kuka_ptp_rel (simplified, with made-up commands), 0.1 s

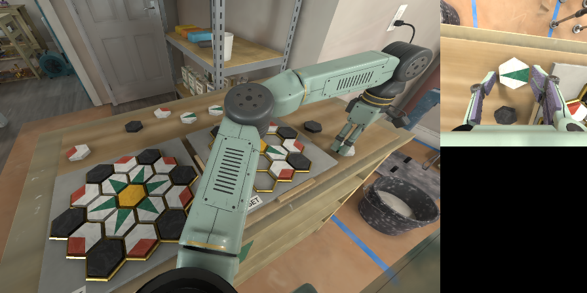R joints 35 108 87 68 74 99 66, 425 -578 40, 0 -1 -100, -15 99 -1, 68. Torso joints 592. Base. Head -26 43. Camera 230 -37 418, 65 -32 -69, -44 -90 0

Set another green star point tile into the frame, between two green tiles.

; hold
